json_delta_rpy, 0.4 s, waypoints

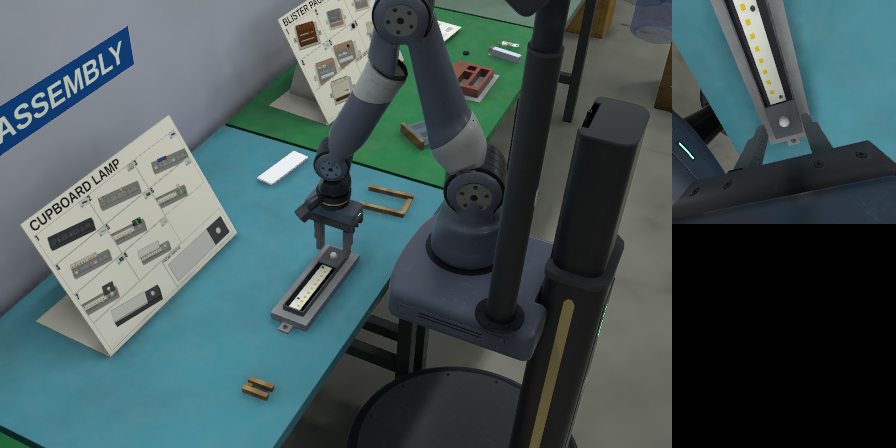R 320 81 60, 0 0 -100, 100 -1 0, 50. Base. Camera -289 1272 1204, 35 -69 -63, -89 -45 0

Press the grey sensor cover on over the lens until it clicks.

{"arm": {"position": {"x": 0.1, "y": -0.3, "z": -7.7}, "grip": 0.53}, "base": {"forward": -0.1, "left": 0.0, "turn_left": 0.0}}
